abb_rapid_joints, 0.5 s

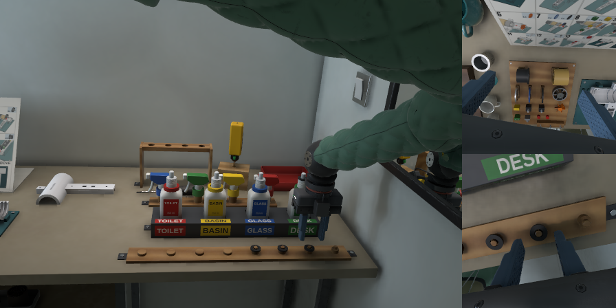R joints 36 74 -70 92 73 -59 10, 608 -640 859, 0 0 -100, 19 -98 0, 40. L joints 35 66 -37 99 71 -94 22, 717 568 1107, 0 0 -100, 0 -100 0, 110. Torso joints 930. Base. Camera -257 -467 1383, 93 5 -35, 8 -99 7
T_ROB_R: MoveAbsJ [36.1,73.6,-69.5,91.8,73.1,-58.8,9.5], vmax, fine, tool0;
T_ROB_R: g_MoveTo 40.2;
T_ROB_L: MoveAbsJ [35.1,65.8,-36.6,98.8,70.7,-93.7,22.4], vmax, fine, tool0;
T_ROB_L: g_MoveTo 110.0;
Set_torso [930.0];
Set_base [0.0,0.0,0.0];

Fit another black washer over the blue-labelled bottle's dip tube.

T_ROB_R: MoveAbsJ [35.5,72.5,-69.7,90.4,72.6,-58.0,9.3], vmax, fine, tool0;
